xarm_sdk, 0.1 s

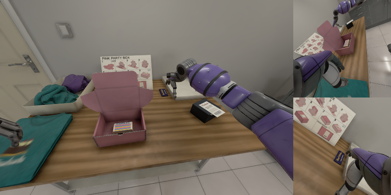R 718 -242 115, 0 0 -100, 100 -3 0, 96, tips 15 -36 106, 21 130 107, 4 130 109, -13 130 105. L 394 395 171, 0 0 -100, -59 81 0, 30, tips 15 -24 125, 21 -70 125, 4 -69 126, -12 -70 122. Base. Camera 191 -11 463, 80 -11 -59, -13 -99 0
right.set_servo_cartesian([718.0, -242.4, 115.0, 179.8, 0.0, 88.4])
right.set_gripper_position(850)
right.move_thumb(14.7, -36.1, 106.4)
right.move_index(21.4, 129.8, 107.3)
right.move_middle(3.5, 130.1, 108.6)
right.move_ring(-12.6, 130.4, 104.8)
left.set_servo_cartesian([394.4, 395.2, 171.3, 180.0, 0.1, -143.7])
left.set_gripper_position(269)
left.move_thumb(15.2, -24.2, 124.5)
left.move_index(20.6, -69.6, 125.2)
left.move_middle(4.5, -69.4, 125.7)
left.move_ring(-12.4, -69.8, 121.8)
base.move(0.0, 0.0, 0.0)

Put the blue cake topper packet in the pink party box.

right.set_servo_cartesian([718.1, -242.3, 115.0, 179.8, -0.1, 88.4])
right.move_thumb(14.7, -36.1, 106.3)
right.move_index(21.3, 129.5, 107.5)
right.move_middle(3.6, 130.7, 108.2)
right.move_ring(-12.6, 130.9, 104.5)
left.set_gripper_position(266)
left.move_thumb(15.1, -24.4, 124.5)
left.move_index(20.1, -69.4, 125.2)
left.move_middle(4.4, -69.5, 125.7)
left.move_ring(-12.4, -69.4, 121.7)
base.move(5.4, 0.2, 0.0)
